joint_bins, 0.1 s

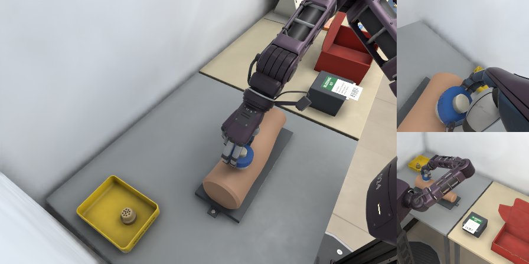R joints 124 38 -121 125 103 -32 7, 394 -3 915, 0 0 -100, 29 96 0, 51, tips 11 8 104, 21 72 105, 5 71 105, -8 34 52, -18 33 47. Torso joints 537. Camera 338 332 1368, 28 -59 -76, -90 -43 0

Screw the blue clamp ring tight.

125 129 135 138 87 112 190 115 128 128 128 128 128 128 128 128 128 128 128 128 128 128 128 128
